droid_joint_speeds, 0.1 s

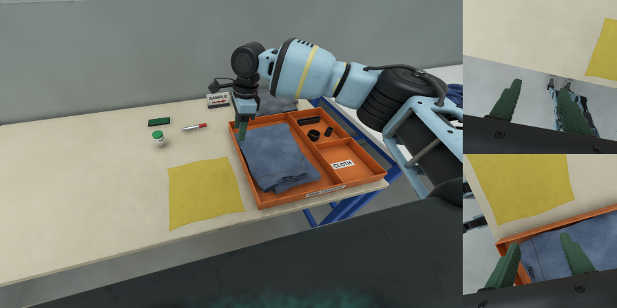R joints 101 29 -87 78 96 -90 -35, 534 -151 225, -7 10 -99, 99 -10 -8, 56. L joints -10 123 35 110 118 -83 36, 399 365 389, 9 0 -100, 0 -100 0, 50. Torso joints 501. Base. Head -14 48. Camera 112 -19 604, 65 -16 -74, -24 -97 0

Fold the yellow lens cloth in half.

[0.25, -0.23, -0.27, -0.22, 0.04, 0.03, -0.24, 0.49, -0.01, 0.01, 0.00, -0.01, 0.00, 0.00, 0.00, 0.54, -0.001, 0.000, 0.000, 0.00, 0.00, 0.00]
